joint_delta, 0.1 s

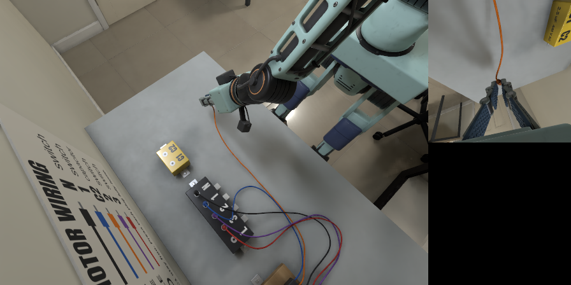R joints -4 38 -12 117 -64 34 -33, 475 -217 73, 8 -61 -78, 99 -3 12, 11. Torso joints 355. Camera 691 84 620, -24 -31 -92, -76 65 -2

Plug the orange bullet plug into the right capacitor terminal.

R589466566456619500377489
